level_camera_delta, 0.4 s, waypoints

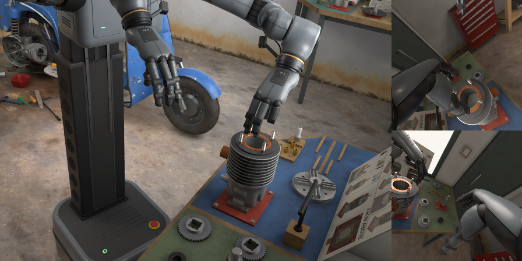R -44 411 779, 8 99 -11, 54 -13 -83, 96, tips 17 -13 122, 29 106 123, 6 107 125, -18 107 121. L 197 492 806, -5 100 1, 50 1 87, 74, tips 17 -2 124, 28 -92 125, 6 -92 124, -13 -40 66. Base. Camera 755, 5 55 83, 100 -9 0

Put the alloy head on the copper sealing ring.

R500500500t500500500i500500500m500500500r500500500 L500483500500500500501t500500500i500500500r500500500 B500500500
